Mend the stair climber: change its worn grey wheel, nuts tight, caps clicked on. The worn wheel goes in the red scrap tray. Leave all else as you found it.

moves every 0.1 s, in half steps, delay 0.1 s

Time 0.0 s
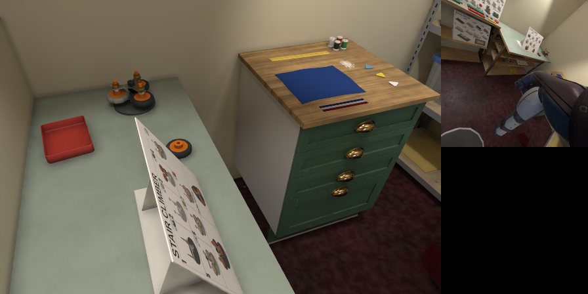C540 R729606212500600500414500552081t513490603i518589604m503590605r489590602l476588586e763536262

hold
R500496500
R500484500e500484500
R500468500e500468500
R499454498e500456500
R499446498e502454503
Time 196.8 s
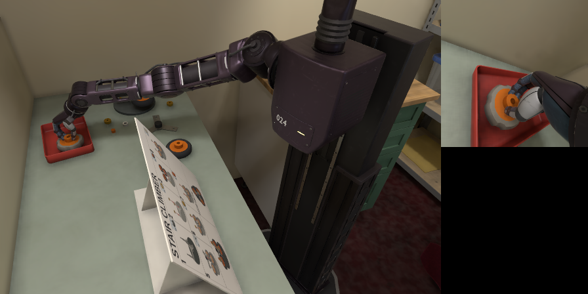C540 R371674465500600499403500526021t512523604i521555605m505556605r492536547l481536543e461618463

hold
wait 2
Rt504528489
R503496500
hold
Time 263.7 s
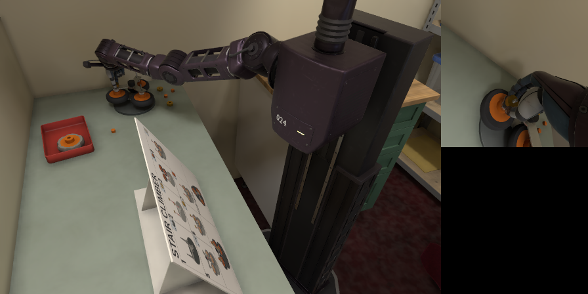C540 R398658529500600500480500598020t511523604i520554605m505557605r492533550l482533545e466615479

R507498502500386500500
R506496500499376501500t501502500i499498500m500498500r500500504l500500504
R501496499500386503500t501505500i499496500m500496500r500500505
R500496500500402503500i499500500m500496500
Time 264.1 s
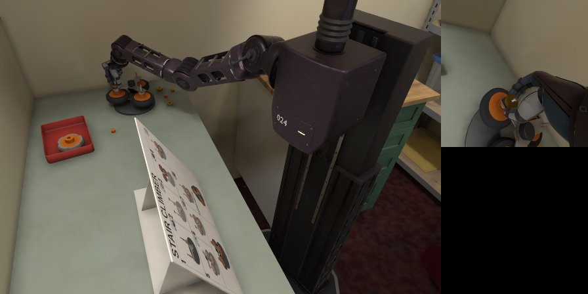C540 R399659529501600499423502563026t512520604i520558605m505560605r492533551l482533547e476623486

R500496497500412503500t500500501i500499500m501500500
R500496497499434501500t500508498i500496499m500497499r500501499l501500499
Rt501516495i499491498m500494498r500500498l501500498
R503498497500510500500t501521493i499490497m499492497r500500497
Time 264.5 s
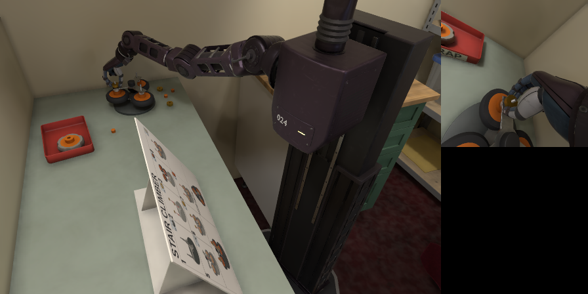C540 R398658530500600500400500508022t513522605i520556605m505557605r492534555l482533550e475613491

R502498496500552500500l500500498
R503496497500580500500t501521493i499489497m500493497r500500498l500500498
R502498496501602501500r500500498l500500498e504550469
R502498496501616501500r500500498l500500498
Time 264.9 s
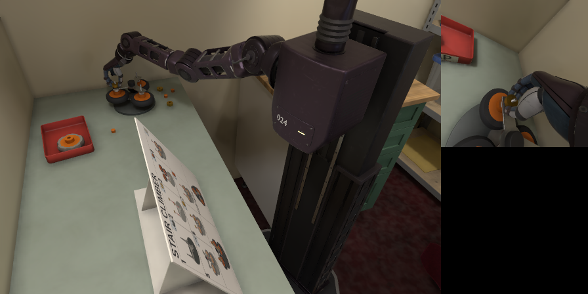C540 R398658530501600499406501533018t511524604i520555605m505554604r492534552l482533547e478620490

R500498494501622501500t504520493r499500498
R499498496501618499500r499500498l500501498
R500496497501596499500t504512497i498494498m500495499r500500499l500500499
R503496497503554500500t501502500i500499500m500499500r501500501l500500501
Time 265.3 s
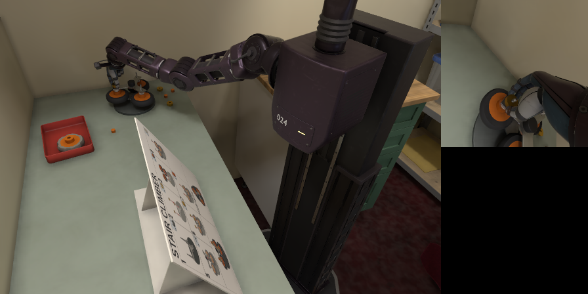C540 R398659530500600499458501591018t510524604i521554605m505555604r492533549l482533545e471620481

R503496497501502501500t500498500i500502500m500502500
R503498497500448500500t501497500i500504500m500503500r500500501
R504498499500408500500t501497500i500504500m500503500
R504500499500384500500
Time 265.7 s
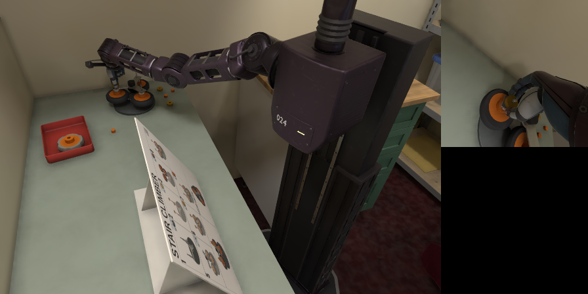C540 R398658529500600500466500594023t510521604i521557605m505558605r492533550l482533546e469619480

R503498500500378500500t502504500i499495500r499500505l500499504
R501496501499390501500t502507499i499496500m500498500
R501496499499406501500t502504500i499495500m500496500
R500498497499418501500t501500500i500499500
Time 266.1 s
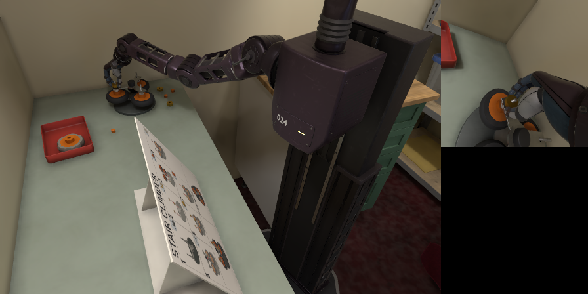C540 R398658530501600500409501542023t512522604i520556606m505559605r491533554l482533549e478621488

R500498497500444503500t500501500i500498499m500501500
R503496497500478500500t500511497i499495498m500498499r500501499
R503498497500524500500t501518495i499492498m500494498r500500498l501500498
R503498497500564500500t501521493i499491497m500492497r500500497
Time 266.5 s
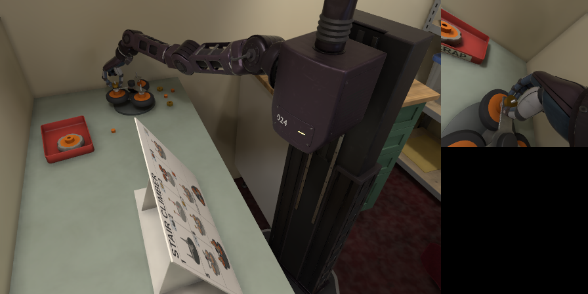C540 R398658530500600500400500504022t514521605i520554605m505557605r491534555l482532550e475612491

R503498497500590500500t501521493i499490497
R503500497500606500500m500493497r500500498l501501498
R503498497500620500500i498490497m500492497r500500498
R502498496500620500500r500500498l500500498
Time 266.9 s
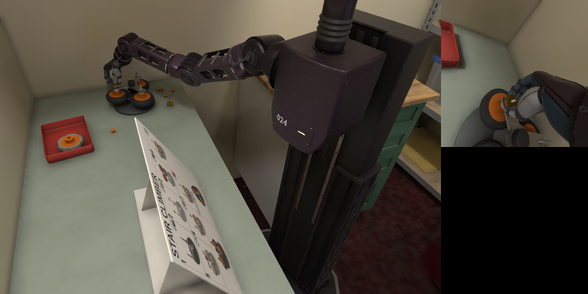C540 R398658530501600499416501555018t513524604i521554605m505555604r491534552l482533547e478622488

R500498497500614500500t502519494m499492497l500500499
R503496497503582500500t502509498i499495499m499496499
Rt501500500i500501500m501500500r500500501l500500501
R503498497500482500500t501498500i501503500m501502500e508516500
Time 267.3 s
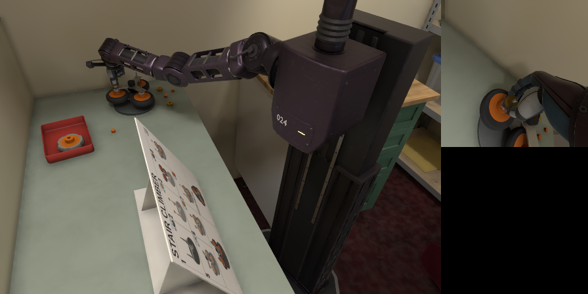C540 R398658530500600499476500597019t512524604i520554605m505556604r492533550l482533546e467616480

R504500499499430499500t501497500i500504500m500504500
R506500500500396500500i500503500
R506498500500378500500t500498500m500501500
R503496500499380501500t500504500i499496500m500496500r500500504l500500504
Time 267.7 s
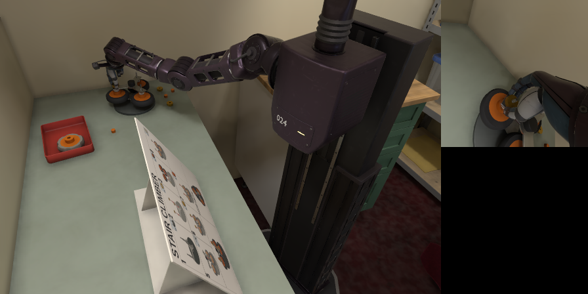C540 R398659529501600500444501583026t513520604i521558605m506560605r492533551l482533546e473622483

R501496499500396503500t500505500
R500498497500410503500m500496500
R500498497499426501500t499502499i500499499m500501500
R501496499499458501500t499510497i499496499m500497499r500501499l501500499
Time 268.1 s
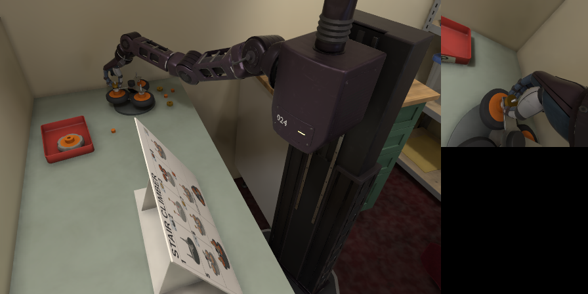C540 R398658529501600500402500522022t514522605i520556606m506557605r492533555l482533550e477618490

Rt500519494i499493498m499494498r500500497l501500498
Rt502522492i499491497m499492497
R503498497500500500500t502521493r500500498l501500498
Ri499490497r500500498l501500498
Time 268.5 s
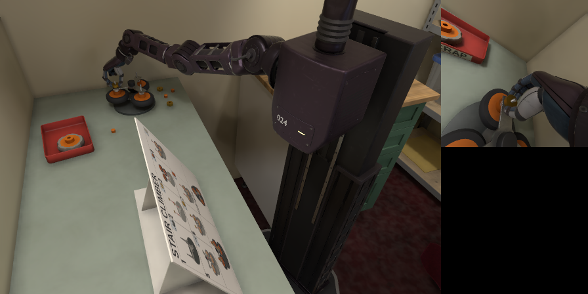C540 R398658530500600500400500504019t513523604i520555605m505554604r492534553l482533549e475612491

Rr500500498
Rt501521493i498489497r500500498l500500498
Rt502524491i498488496m500492497r500500498l500500498
R502498496500502500500r500500498l500500498
R502498496500526500500t502525491r500501498l500500498
R502498496500560500500i498488496
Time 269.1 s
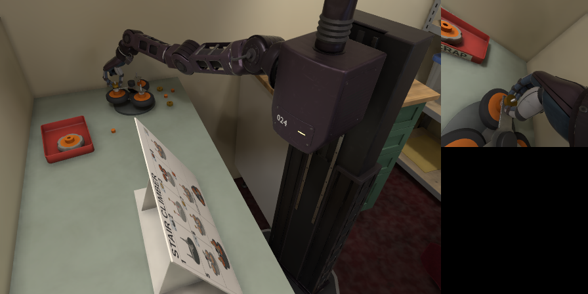C540 R398658530500600500400500504018t513523604i520555605m505554604r492533550l482533545e475612491

R502498496500586500500
R502498496500604500500
R502498496500618500500t504524491r500501499l500501499e471518454
R500498497501622501500
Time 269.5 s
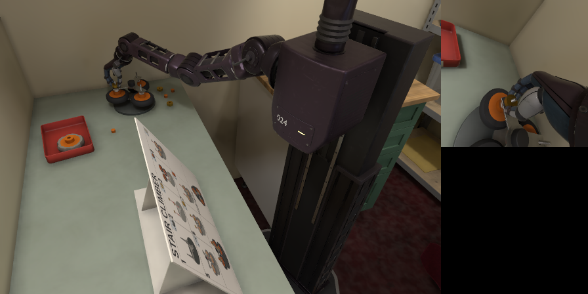C540 R398658530501600499415501553018t511524604i520555605m505554604r492534548l482533544e478622488

R499498496501616499500t504523492
R500498497501588499500t502511497i499494499m500496499
Rt501500500i500501500m500499500r500499501l500499501
R503498497500484500500t501498500i500503500m500502500
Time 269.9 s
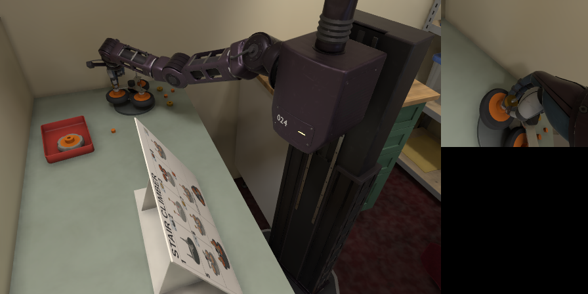C540 R398658530500600499476501597019t510524604i520555605m505555604r492535547l482534543e467616479

R503498497500432500500t502497500i500505500m500504500
R504500499500398500500t501497500
R506500500500382500500i500502500
R504498499500382500500t501505500i500495500m501496500r500500507l501500506
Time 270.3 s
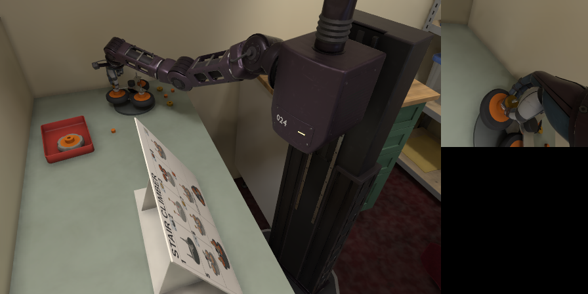C540 R398659529500600499444501583026t511520604i520559605m505559605r492534548l482533544e473622483

R501496499500394503500i500495500
R500496497499410501500i500495500
R500498497499426501500t501505499i499498500m500499500
R501496499500454500500t501515496i499494498m499495498r500500498l500500499
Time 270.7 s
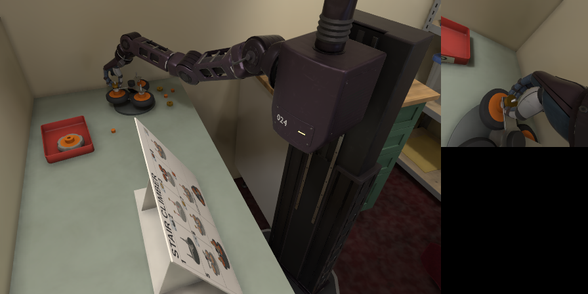C540 R398658530501600500403501524022t512522605i520556606m506556605r492534555l482533549e477618490

R503498497500490500500t502524491i499491497m499491496l500500498
R503498497500536500500t501525490i499490497m500490496
R503498497500572500500t500526490i498490497m500490496r500500498l501500498
R501498499500596500500r500500498l501500498e514558474
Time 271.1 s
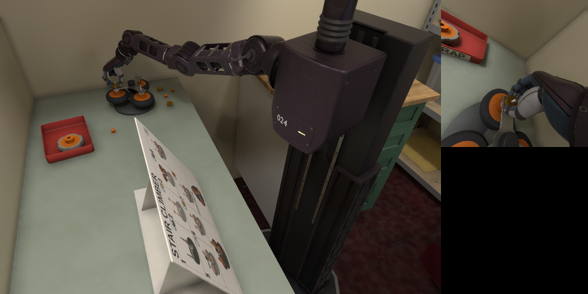C540 R398658530501600499401501512018t514524604i520554605m505555604r492534553l482533548e476615491

R501498499501612499500t500524491m499489496r499500498
R501498499503622500500r499500498l500500498
R501498499503618500500r500500498l500500498
R503498497501608501500t500520493i499491497m500491496
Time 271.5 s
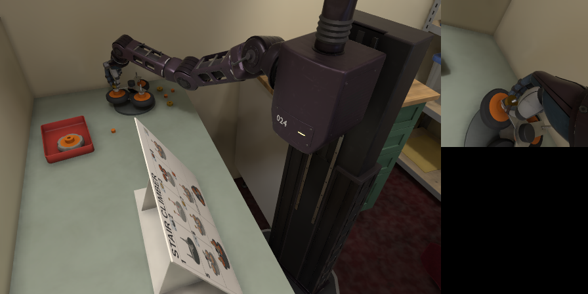C540 R398659529501600499435501576018t513524604i520554605m505556605r492534551l483533546e475623484

R504496499500570500500t500508498i500497499m500496499r500500501l500500501
R504496499500524500500t501499500i500501500m500501500
R504498499500464500500t501497500i500503500m500502500
R504498499500416500500t501496500i500505500m500504500e553554528
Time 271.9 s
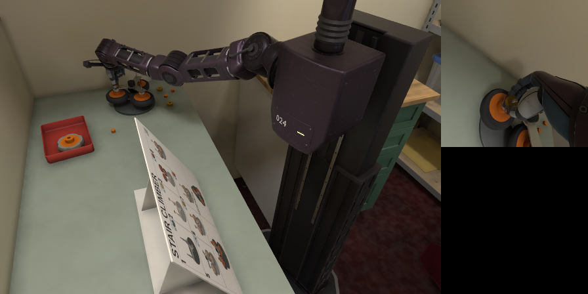C540 R398658530500600499480501598020t512523604i520555605m505557605r492534551l482533546e466615478

R506498500500386500500
R506498500500376500500t500502500i500498500m500498500r500500504l500500503
R503498500500386503500t500505500i500496500m500496500l500500504
R500496500500404503500i500498500m500496500
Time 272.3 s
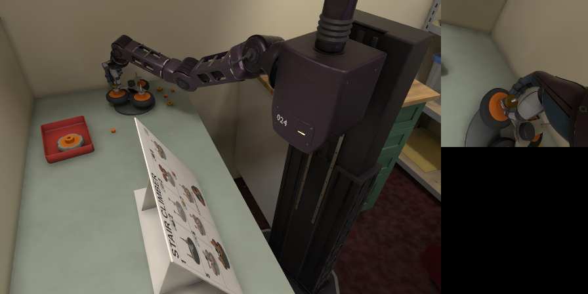C540 R398659529502600499422502563026t512520604i520559605m505560605r492534552l482533547e476623485

R500498497500416503500t500501500m501500500
R500496497499436501500t500511497i499496499m500497499r500500499l500500499
R501496499499466501500t501521493i499491498m500492497r500500498l500500498
R501496499500510500500t502526490i498489497m499490496r500500497l501500498
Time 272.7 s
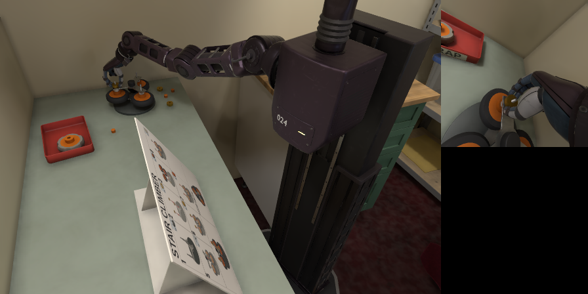C540 R398659530500600500400500508022t513522605i520556605m505557605r492534555l482533550e475614490

R502498496500552500500l501500498
R502496496500580500500t502525490i498488496m500492497r500500498l501500498
R502498496500602500500t503525491r500500498l500500498
R502498496500618500500i499487496m500491497r500500498l500500498
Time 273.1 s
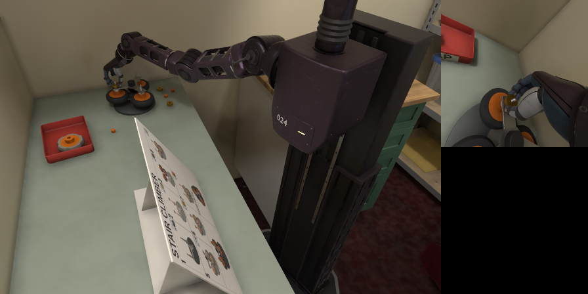C540 R398659530501600500405501532018t512524604i520555605m505554604r492534552l483533547e478620489

R500498494501622501500r500500498l500500498
R499498496501618501500
R499496496503598500500t503515496i498492498m500494498
R500496497503556500500t502503500i499499500m500499500r500500501l500500501
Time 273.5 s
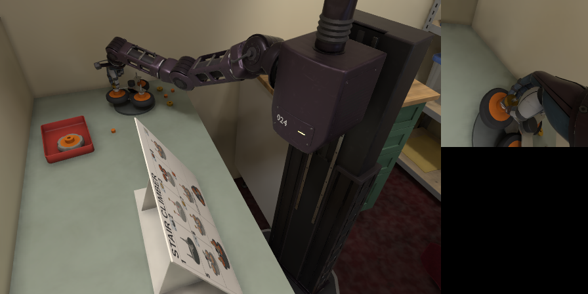C540 R398659530500600499457501590018t510525604i521555605m505555604r492533549l482533545e471620482

R501498499501504501500t502498500i500503500m500501500
R503498497500448500500t502497500i500504500m500503500
R504498499500408500500t502497500i500505500m500504500
R504498499500384500500i500503500
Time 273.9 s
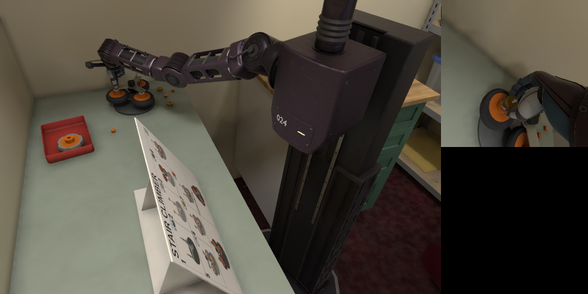C540 R398659529500600500466500594023t511521605i520557605m505557605r492533550l482533546e469619480

R504498499499378501500t501504500i500495500m501496500r500500505l500500505
R503496500499390501500i500495500
R501498499499408501500i499495500l500500503
R500498497499418501500t501506498i499498499m500499499
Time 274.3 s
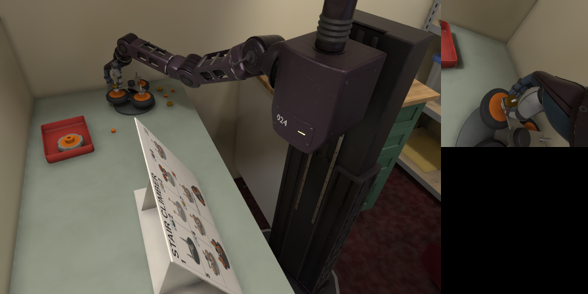C540 R398658530501600500409501542022t512522605i520556605m505557605r492533554l482533549e478621489

R502498496501444501500t502516495i499493498m499495498r500501498l500500498
R503496497501478501500t502525491i499490497m499491496r500500497l501500498
R501498499500524500500t501526490m499490496l501500498
R501498499500562500500i498490497m500489496r500500498l501500498
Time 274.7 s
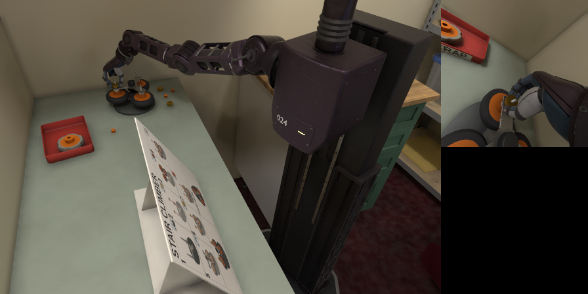C540 R398659530500600500400500504019t514524604i520554605m505556605r492534553l482533548e475612491

R501498499501588499500r500500498e517560477
R501498499501606499500r500500498l500500498
R501498499500620500500t501524491r500500498l500500498
R501498499503620500500
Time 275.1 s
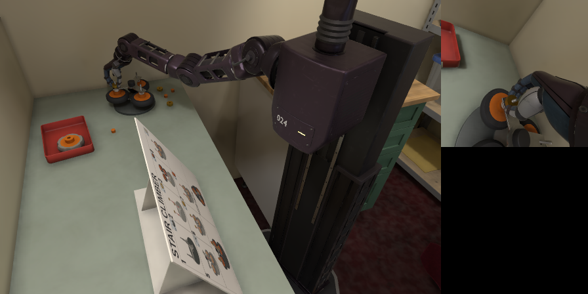C540 R398659529501600499416501555018t512525604i520554605m505556605r492534551l483533546e477622487

R501498499503614500500t502521493i499492498m499489496r500500498l500500499
R504496499503584500500t503510497i499497499m500494498r500500499
Rt504499500i499501500m500499500r500500501l500500501
R506496500500482500500t505497501i499503500m500502500
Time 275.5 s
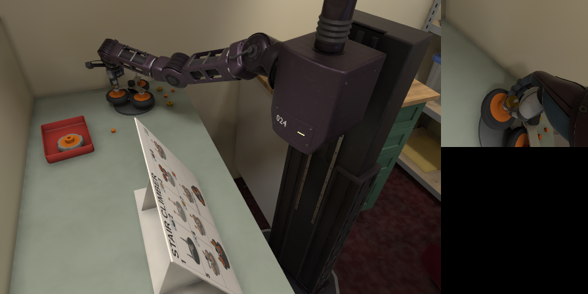C540 R398659529500600500476500597018t506525603i521553605m505557605r492533549l482533545e467616479

R504498499499430501500t504496501i500504500m500505500
R504498499500394500500t503497500i500504500e559550538
R506498500500380500500m500501500
R503498500500382503500t502504500i500496500m500495500r499500505l500500504
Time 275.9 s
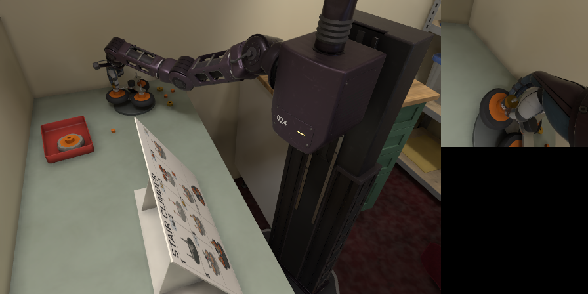C540 R398659529501600499443501582027t511520604i520559605m505561605r492533550l482533546e474622483

R500496500500398503500i500496500
R500496497500410503500i500496500m500495500
R500496497499426501500t501505499m500498499
R503498497499456501500t501515495i499494498m500494497r500501498l500500499
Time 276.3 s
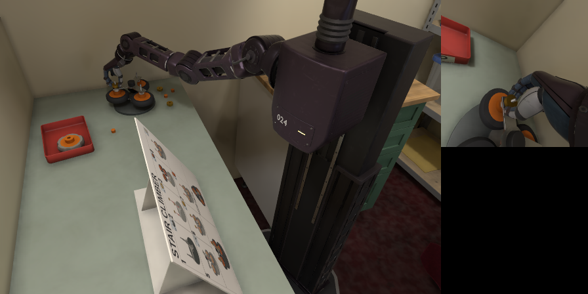C540 R398659530500600500403500523022t512522605i520557605m505556606r491533555l482533550e477618490

R503496497500496500500t501524491i498490497m500490496r500500497l501500498
R503498497501540499500t500524491
R501496499501572499500t500524491i499489497m499489496r500500498l501500498
R501498499501592501500r500500498l501500498
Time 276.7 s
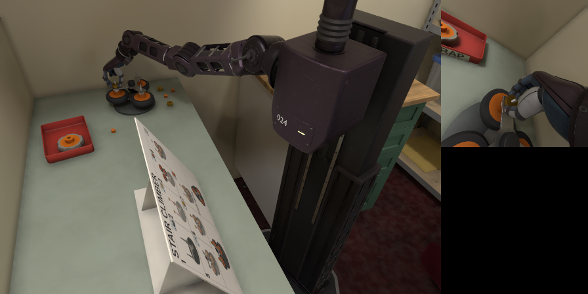C540 R398659529501600499401501514019t513524604i520554605m506556605r491534553l482533548e476615491

R501498499501610501500t505524491i498490497m499487495r500500498
R501498499503622500500t508524491m500488495r500500498l500500498
R500496497503620500500t510520493i498491497m500491496r500500498l500500498
R500496494503610500500t512520493m500490496r500501498
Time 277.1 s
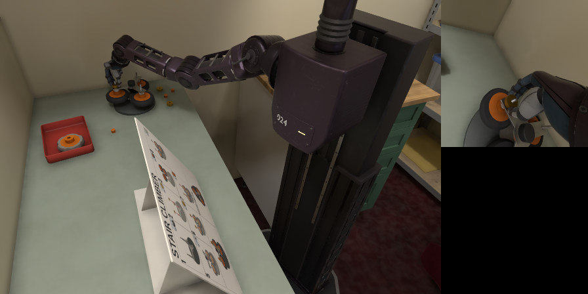C540 R398659530500600499434501575016t505525603i520554605m505555605r492533550l483533546e476622485

R502494496501574501500t514518494m500492497r500501498l500501498
R497494494501534501500t515516495m500496499
Rt510512497i498493498r500501499
R496494493t510510498i498495498m499498499l500501499
